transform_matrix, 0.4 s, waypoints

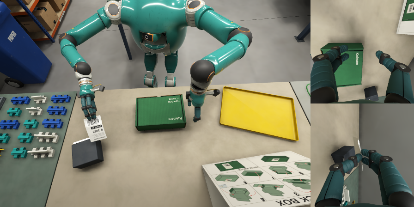R 715 -179 179, 87 39 -31, 29 13 95, 0, tips 0 -8 145, 12 5 147, -12 5 147. L 623 270 171, 14 4 -99, 97 20 14, 65, tips 0 42 145, 12 -41 147, -12 -40 147. Base. Camera 909 200 785, -43 -15 -89, -17 98 -9
right matrix: -0.408 0.287 0.867 0.715 0.913 0.128 0.387 -0.179 0.001 0.949 -0.315 0.179; gripper: 0.000; thumb: 0.000 -0.008 0.145; index: 0.012 0.005 0.147; middle: -0.012 0.005 0.147
left matrix: -0.205 0.969 0.136 0.623 0.979 0.202 0.037 0.270 0.009 0.140 -0.990 0.171; gripper: 0.065; thumb: 0.000 0.042 0.145; index: 0.012 -0.041 0.147; middle: -0.012 -0.040 0.147
base: 0.000 0.000 0.000

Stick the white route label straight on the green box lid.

right matrix: -0.347 0.295 0.890 0.666 0.938 0.108 0.330 -0.092 0.001 0.949 -0.314 0.177; thumb: 0.000 -0.001 0.141; index: 0.012 -0.002 0.144; middle: -0.012 -0.001 0.144
left matrix: -0.205 0.969 0.136 0.623 0.979 0.202 0.037 0.270 0.009 0.141 -0.990 0.171; gripper: 0.066; middle: -0.012 -0.041 0.147
